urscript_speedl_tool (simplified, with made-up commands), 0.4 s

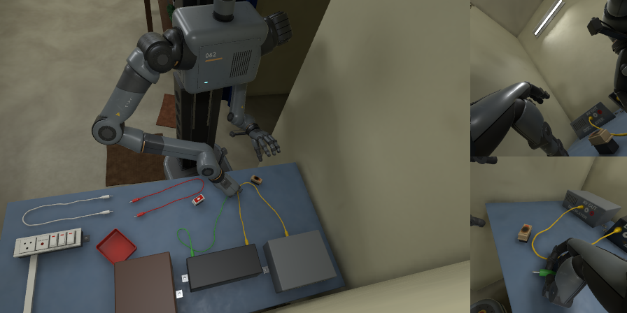R 141 1049 523, 12 93 35, 77 13 -63, 0, tips 16 36 107, 25 56 108, 6 44 72, -13 40 64. L 275 951 629, 39 35 -85, -14 94 32, 96, tips 17 13 122, 29 -106 123, 6 -107 125, -18 -107 121. Base. Camera 1049, 13 83 54, 99 -15 0

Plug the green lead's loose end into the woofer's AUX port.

right: speedl(in_tool([0.021, -0.009, -0.058, 0.00, 0.00, 0.00]), a=5)
right: rq_move(255)
right: set_thumb([-0.002, -0.017, 0.010])
right: set_index([0.002, 0.017, 0.011])
right: set_middle([0.000, 0.000, -0.010])
right: set_ring([0.000, 0.000, -0.011])
left: speedl(in_tool([0.000, 0.000, 0.000, 0.00, 0.00, 0.00]), a=5)
left: rq_move(0)
left: set_thumb([0.000, 0.000, 0.000])
left: set_index([0.000, 0.000, 0.000])
left: set_middle([0.000, 0.000, 0.000])
left: set_ring([0.000, 0.000, 0.000])
set_base([0.000, 0.000, 0.000])
